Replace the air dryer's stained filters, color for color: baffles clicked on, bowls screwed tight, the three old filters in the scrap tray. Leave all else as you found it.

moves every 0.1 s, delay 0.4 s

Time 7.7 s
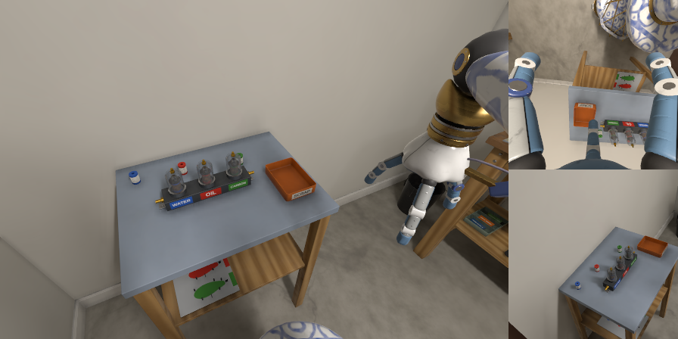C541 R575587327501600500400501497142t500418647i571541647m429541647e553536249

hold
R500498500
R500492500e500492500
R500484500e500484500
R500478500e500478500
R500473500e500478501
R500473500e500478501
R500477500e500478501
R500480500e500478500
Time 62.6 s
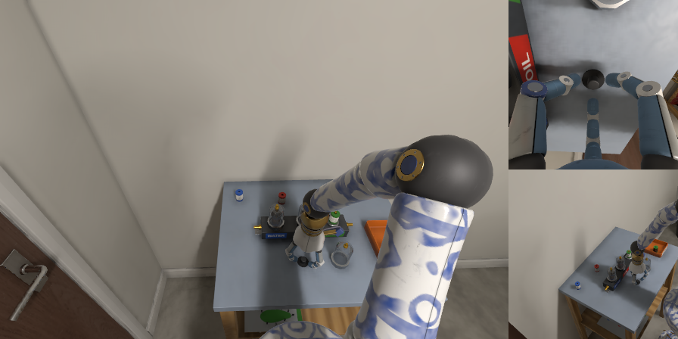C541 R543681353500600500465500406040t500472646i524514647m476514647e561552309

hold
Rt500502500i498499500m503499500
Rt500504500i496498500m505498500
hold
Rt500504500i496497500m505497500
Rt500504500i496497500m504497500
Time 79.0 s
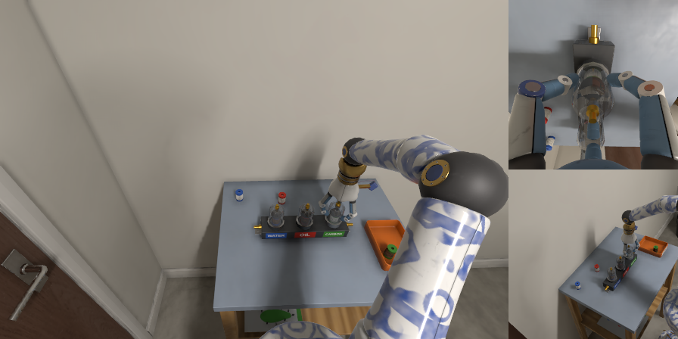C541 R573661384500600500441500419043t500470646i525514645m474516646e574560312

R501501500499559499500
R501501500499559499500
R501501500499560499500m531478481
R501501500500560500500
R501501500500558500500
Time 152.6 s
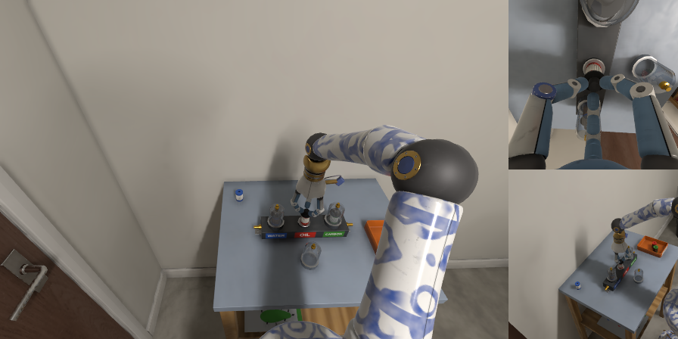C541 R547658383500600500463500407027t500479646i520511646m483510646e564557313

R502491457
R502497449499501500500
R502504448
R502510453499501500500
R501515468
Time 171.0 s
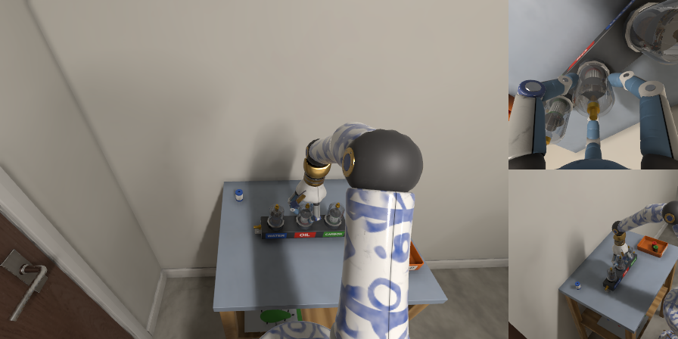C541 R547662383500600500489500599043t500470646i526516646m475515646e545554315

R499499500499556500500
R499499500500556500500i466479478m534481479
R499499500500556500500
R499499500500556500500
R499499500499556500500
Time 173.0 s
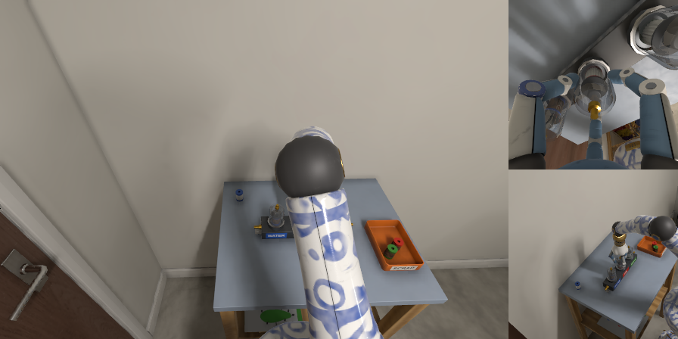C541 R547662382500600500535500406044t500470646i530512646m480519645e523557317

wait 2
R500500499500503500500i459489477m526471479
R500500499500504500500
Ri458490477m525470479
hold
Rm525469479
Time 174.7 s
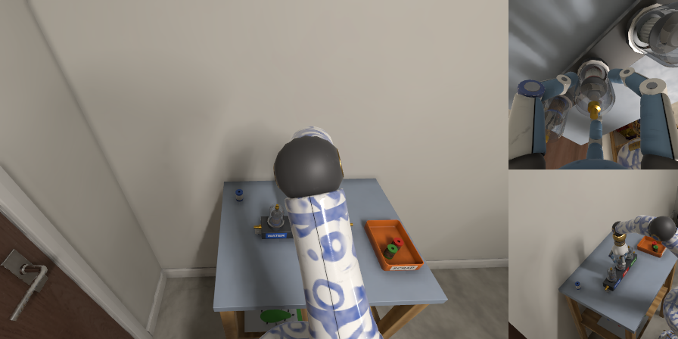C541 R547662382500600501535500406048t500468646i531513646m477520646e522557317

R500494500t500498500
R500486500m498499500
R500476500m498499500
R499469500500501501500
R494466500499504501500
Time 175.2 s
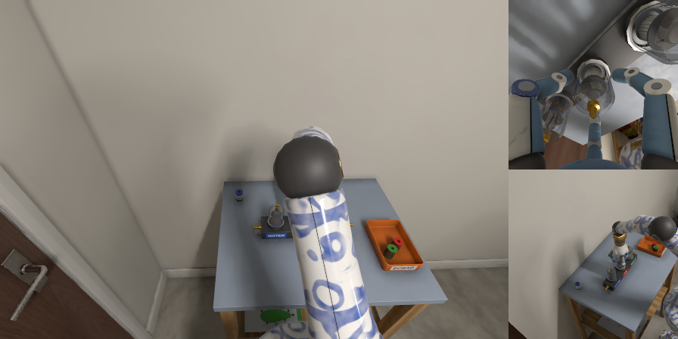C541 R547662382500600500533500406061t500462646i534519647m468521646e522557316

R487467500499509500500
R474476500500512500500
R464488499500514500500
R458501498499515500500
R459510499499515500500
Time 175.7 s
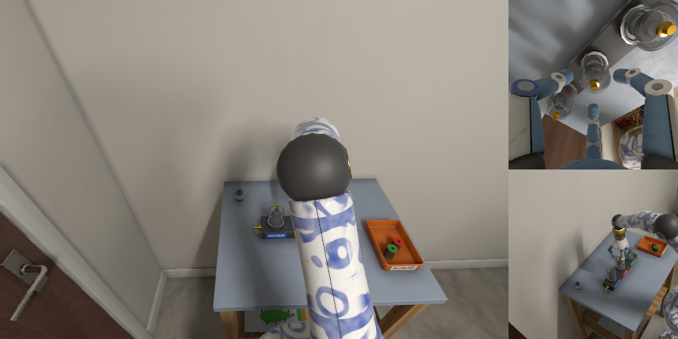C541 R545648382500600500529500404062t500461646i534519647m466520646e522552310

R469518500499513500500
R480524500500511500500e482512505
R491527500500507500500e482513507
R496527499e487512508
R500523499
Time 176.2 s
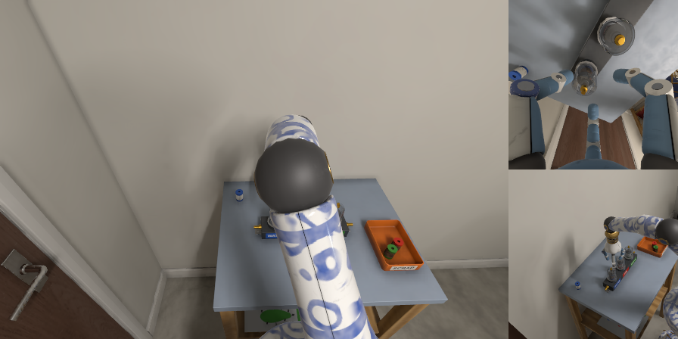C541 R526646382500600500503500400062t500461646i534519647m466519646e513554308

R501519500
R500514500
R500510500
hold
R501501500
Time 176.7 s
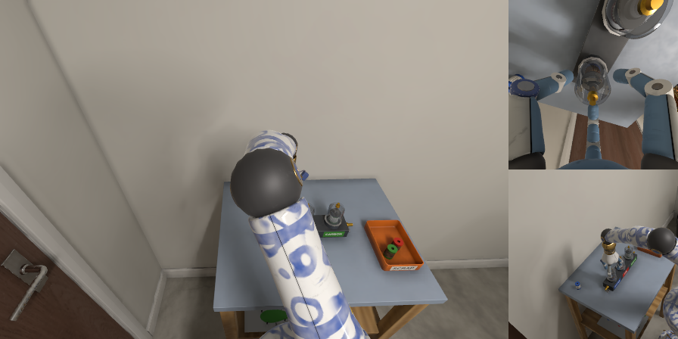C541 R523659382500600500495500400062t500461646i534519647m466519646e507559311

hold
hold
R499500500500499500500t500502500i497499500m502499500
R498500500500498500500t500505500i495498500m504498500
R499500500500498500500
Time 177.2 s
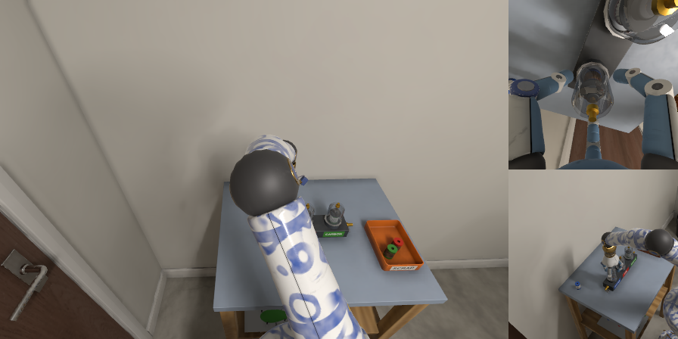C541 R523662382500600500495500400062t500461646i534519647m466519646e507560312

Rt500505500i496498500m504498500
Rt500505500i496498500m504498500
R500500500500499500500t500505500i496498500
Rt500499500i496498500m503498500
R500500500500499500500t500505498i494496498m505497498
R500500500500498500500t500517494i480488491m520488492
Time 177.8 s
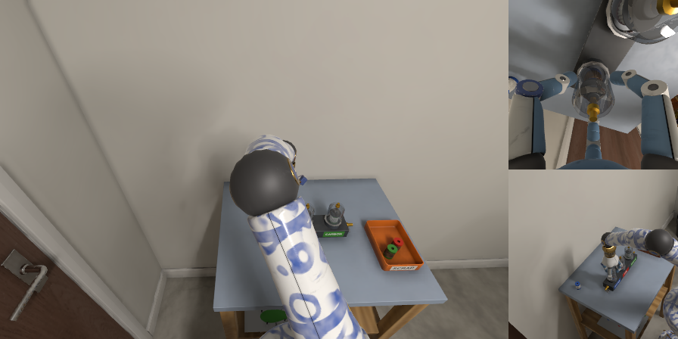C541 R522662382500600500498500400050t500468647i528516647m471517646e507560312

R500500500500497500500t500528488i469481481m532482482
R500499500500493500500t500530486i465479478m535480479
R499499500500488500500i466479478
R499499499500482500500i468479479
R499499499500476500500i470477479m537482479
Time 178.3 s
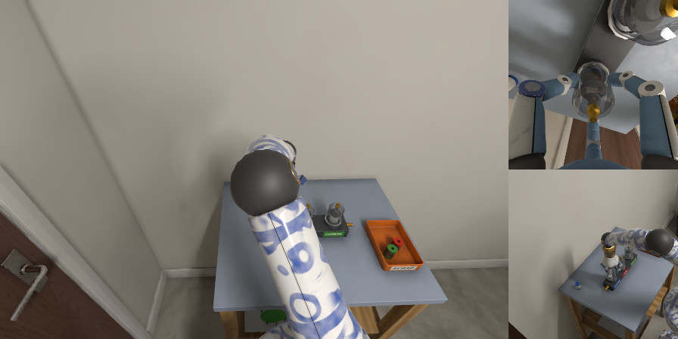C541 R522663382500600500501500400044t500470646i525515646m473516646e507560312

R499499499500468500500m537484479
R499498499500460501500
R499498499500451501500i471475479m538485479
R499499499500445500500
R500499499501442500500
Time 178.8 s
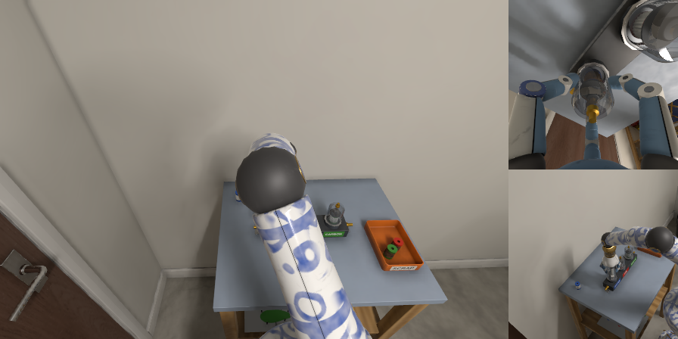C541 R522663382500600500535500406044t500471646i522518646m471513646e510559312

R500498500500441500500i466479479m533480480
R500498500500442500500
R500499500500443501500
R501499500500443501500
R501499500500443501500
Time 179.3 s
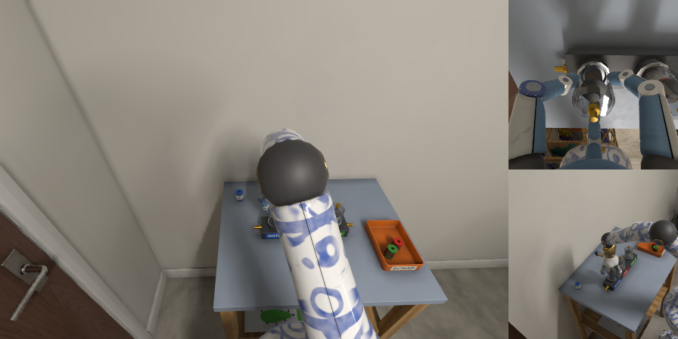C541 R522662382500600500597500475043t500471646i527513646m475517646e518556313

R500499500500443500500i465480478m532480480
R500499500500442500500
R500499500500443501500
R501499500500443501500
R501499500500442501500
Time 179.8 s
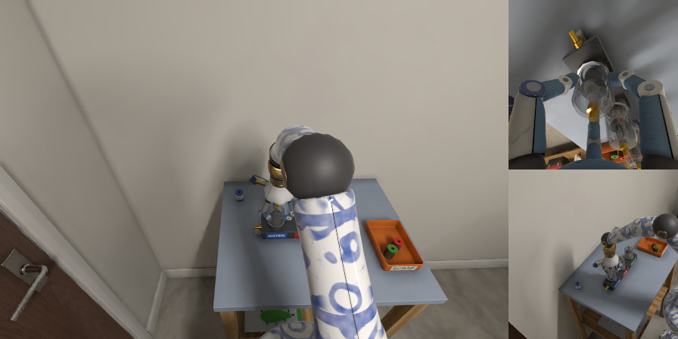C541 R522662382500600500571500570043t500470646i526514646m475516646e526554314

R500499500500443501500
R500499500500442501500i465480478m532479480
R500499500500442500500
R500499500500443500500
R500499500500442501500
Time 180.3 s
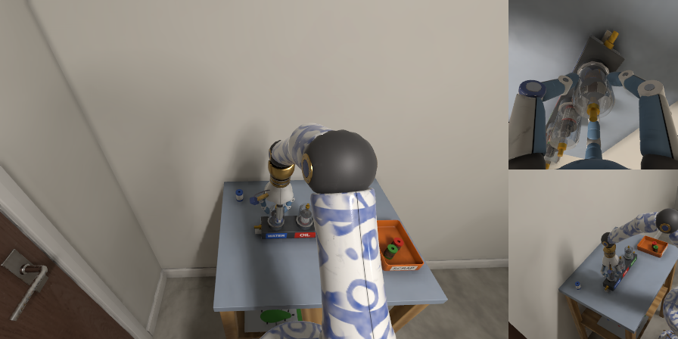C541 R522662382500600500476500597043t500470646i526514646m475516646e534554315

R501499500500442501500
R500499500500443501500
R500499500500443500500
R500499500500443500500
R500499500500443501500
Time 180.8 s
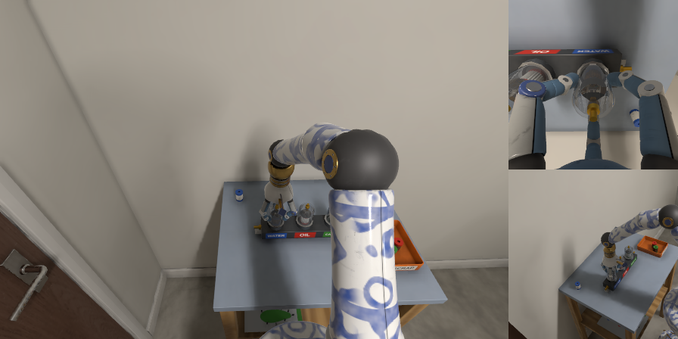C541 R522662382500600500404500528043t500471646i526514646m474516646e541555316

R500499500500443501500
R500499500500443501500m532478480
R500499500500442500500
R500499500500442500500
R500499500500443501500
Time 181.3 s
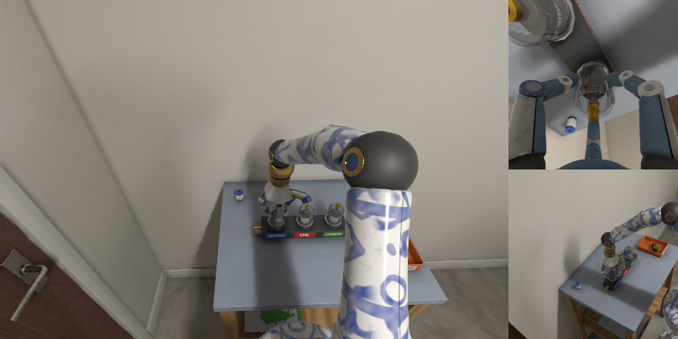C541 R522662382500600500426500432043t500471646i526515646m474516646e549557318

R500499500500451501500
R500499500500463500500
R500499500500479500500
R500499500500492500500
hold
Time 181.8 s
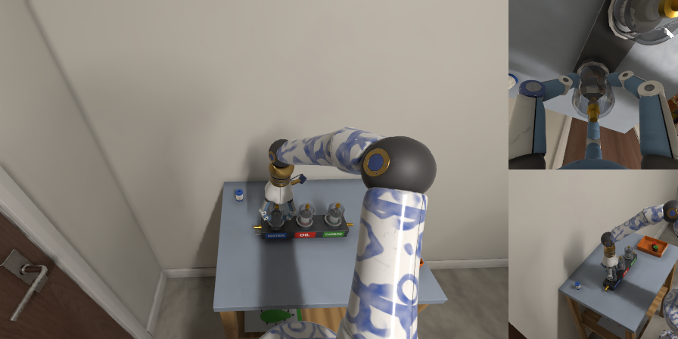C541 R522662382500600500517500401043t500471646i525515646m474515646e557560320

R500499500500500500500
hold
Rt500522491i474484486m526483486
R500499500500501500500t500508498i490494497m510494497
R500499500500502500500t500499500i500500501m500500501
R500499500500502500500t500499500i501500500m499500500
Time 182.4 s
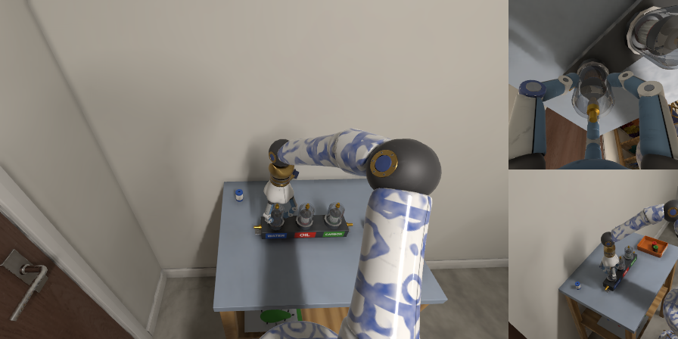C541 R522662382500600500535500406043t500471646i525515646m474515646e559561320

Rt500499499i501501499m499500499
R500500500500501500500t500498499i501501499m499500499
Rt500495500i505503500m496502500
R500500500500502500500t500493500i506503500m494503500
R500500500500506500500m495502500
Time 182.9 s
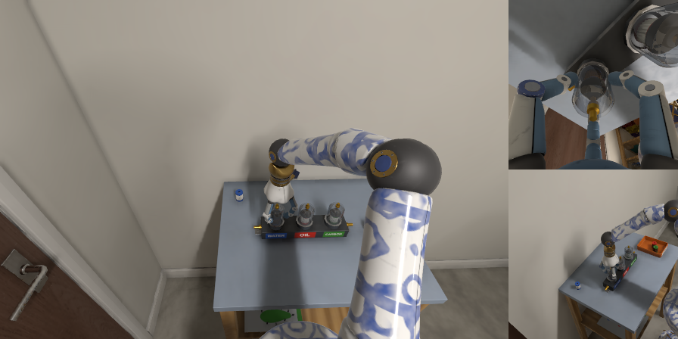C541 R522662382500600500533500406049t500468646i527516647m471517647e559561320

R500500500500517500500t500498500m498501500
R500500499500529500500
R500499499500542500500
R500499500499552499500
R500500500499556499500
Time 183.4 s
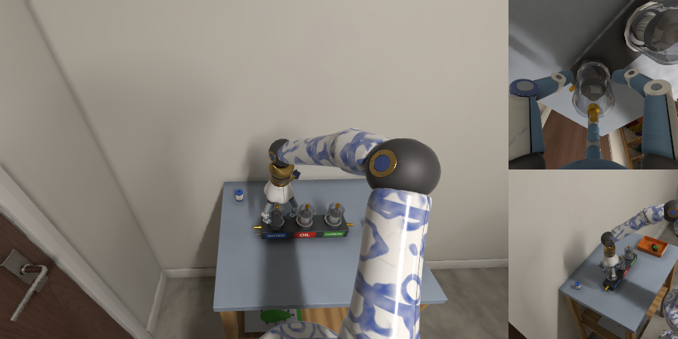C541 R522662382500600500522500402061t500461646i533519646m466519646e558560320

R500500500500557499500
R500499500500557500500
R500499500500557500500
R500500500500557499500
R500500500499557499500
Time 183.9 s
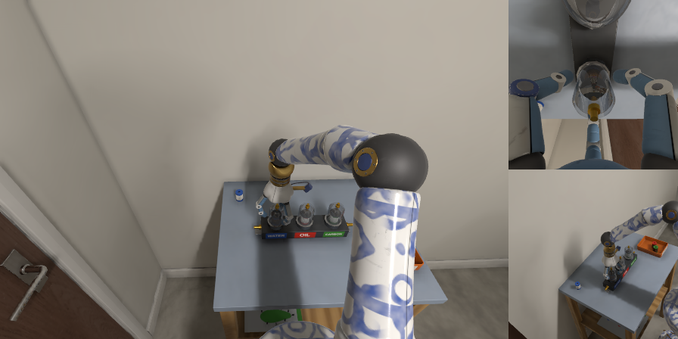C541 R522662382500600500437500422061t500461646i534519646m466519646e550557318

R500500500500557500500
R500500500500557500500
R500500499500557499500
R500499500499557499500
R500499500500557500500
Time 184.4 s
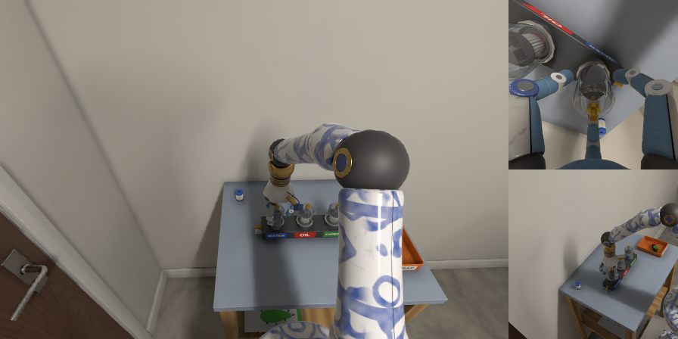C541 R522662382500600500401500514061t500462646i534519646m466519646e542555316

R500500500500557500500
R500500500500557500500
R500500500499558500500
R500499500500557500500
R500500500500556499500
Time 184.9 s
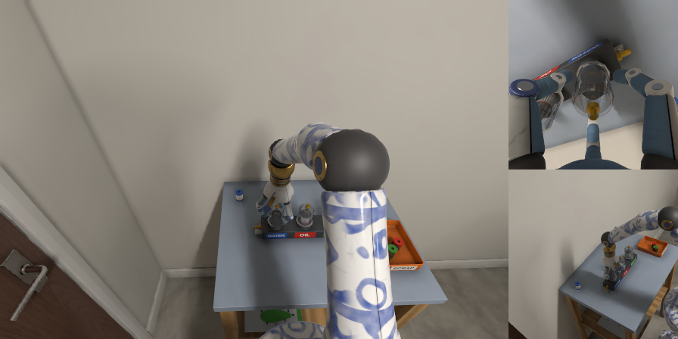C541 R522662382500600500461500592061t500462646i534519646m466519646e535554315

R500500500500557499500
R500500500499558500500
R500499499500558500500
R500500500500558500500
R500500500500557499500
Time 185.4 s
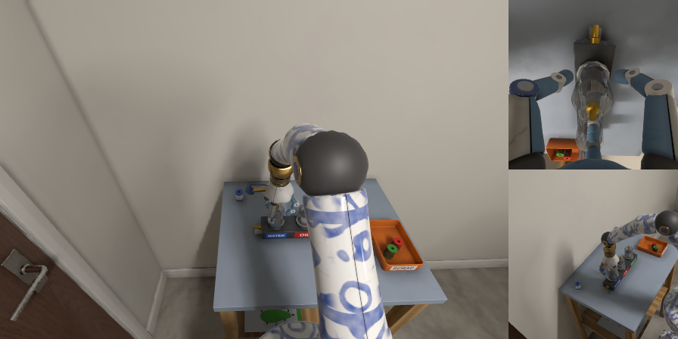C541 R522662382500600500559500581061t500462646i534519646m466519646e527554314

R501500500499557499500
R500500500500556500500
R500500500500557500500
R500500500500557500500
R500500500499555499500
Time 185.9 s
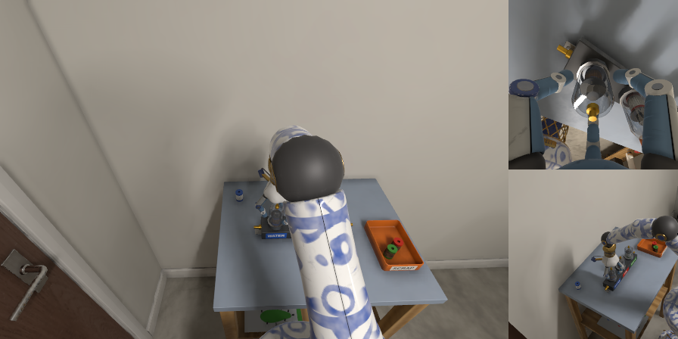C541 R522662382500600500600500491061t500462646i534519646m466519646e519555313

R500499500499547499500
R500500500500538500500
R500500500500522500500
hold
hold
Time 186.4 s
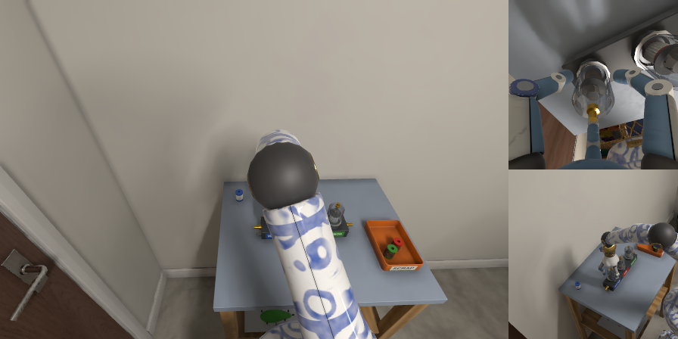C541 R522661382500600500548500412061t500462646i534519646m466519646e512558313

hold
R500500499500499500500t500504500i496498500m504498500
R500500499500498500500
Rt500504500i496498500m504498500
R500499500500498500500t500504500i496498500m504498500
Ri496498500m504498500
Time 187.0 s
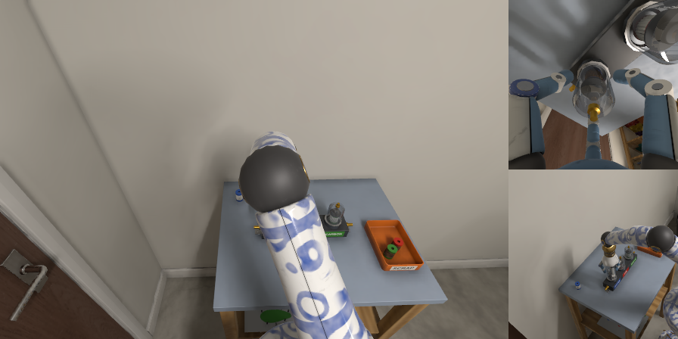C541 R522662382500600500530500405061t500462646i534519646m466519646e510559312

Rt500504500i496498500m504498500
R500500500t500499500i501500500m504498500
R500500500501499500500t500508498i489493496m511493496
R500500500501498500500t500519493i476486489m523486489
R500500501500495500500t500527488i467481481m532481481
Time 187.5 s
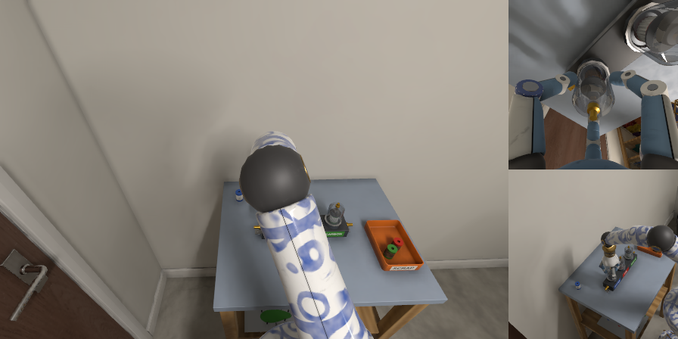C541 R522661382500600500532500405048t500468646i528516647m472516646e510558312

R500500501500485500500
R500499500500472500500t500525489i470481482
R500499500500458500500
R500499500500448500500t500524489
R500499500500444501500
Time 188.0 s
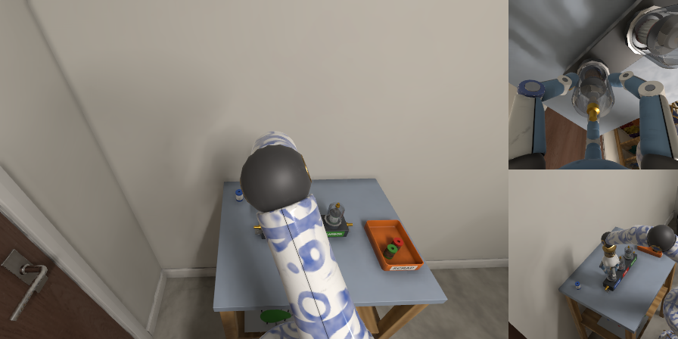C541 R522662382500600500542500409044t500470645i525516646m474515646e511558312

R500499500500444501500
R500499500501443501500
R500499500501443501500
R500499500500443500500
R500499500500444500500
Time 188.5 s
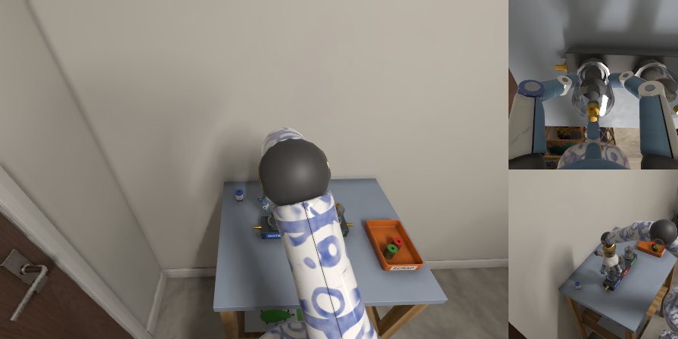C541 R522662382500600500597500476044t500470645i525515646m474515646e518556313

R500499500500444501500
R500499500500443501500
R500499500500443501500
R500499500500444501500
R500499500500443501500
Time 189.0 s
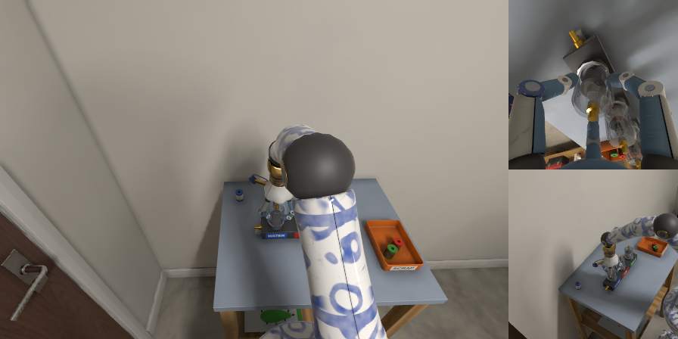C541 R522661382500600500571500570044t500470645i525515646m474515646e526554314

R500499500500444501500
R500499500500444501500
R500499500500443500500
R500499500500443500500
R500499500500444501500
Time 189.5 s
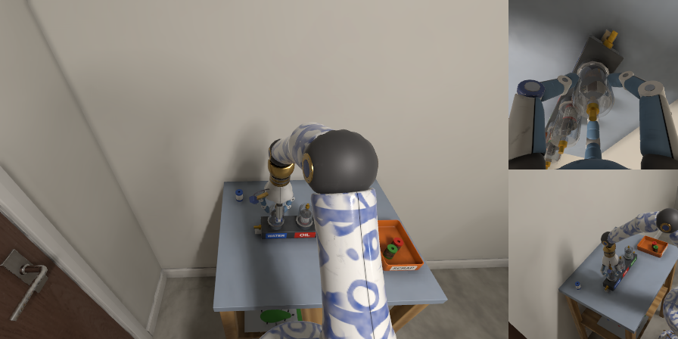C541 R522661382500600500477500597044t500470645i525515646m474515646e534554315

R500499500500443501500
R500499500500443501500
R500499500500443500500
R500499501500443500500
R500499500500443500500
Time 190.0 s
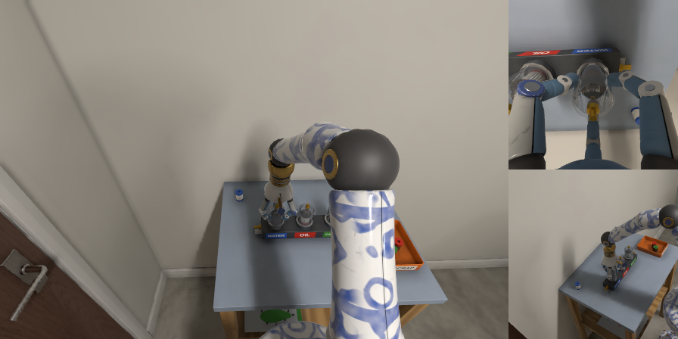C541 R522661382500600500405500532044t500470645i525515646m474515646e541554316

R500499500500443501500
R500499500500444501500
R500499501500444500500
R500499501500443500500
R500499500500444501500
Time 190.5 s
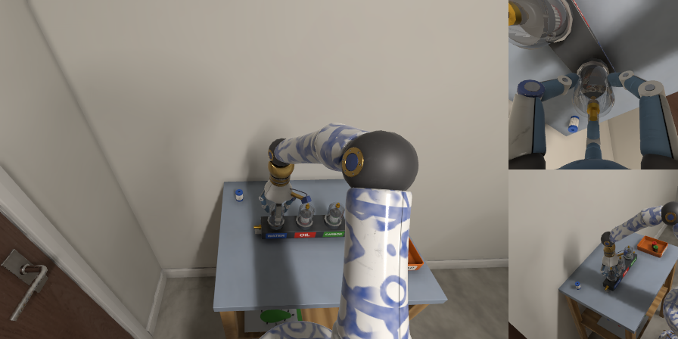C541 R522661382500600500424500435044t500470645i526515646m474515646e549556317

R500498500500452501500
R500497500500462500500
R500498500500479500500
R500499500500492500500
hold
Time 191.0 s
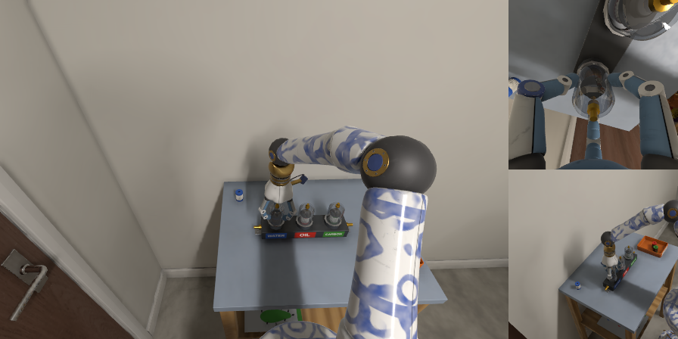C541 R522661382500600500511500401044t500470645i526515646m474515646e557560319

hold
R500494499
R500488500
R500480500
R500474500
